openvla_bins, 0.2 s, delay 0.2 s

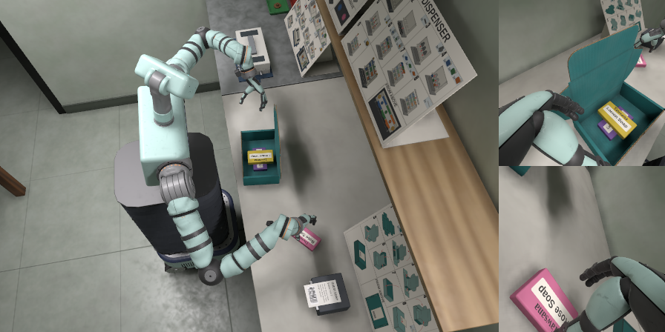R 211 243 1525, 23 61 75, 65 -67 35, 72, tips 12 -3 105, 18 82 106, 3 82 105. L 8 -248 1637, -33 83 45, -94 -30 -13, 72, tips 13 3 105, 18 -82 105, 4 -81 105. Base. Camera 1526, -4 -49 -87

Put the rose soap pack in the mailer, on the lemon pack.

131 136 139 128 128 128 231 128 128 128 128 128 128 128 128 128 128 128 128 128 128 128 228 128 128 128 128 128 128 128 128 128 128 128 128
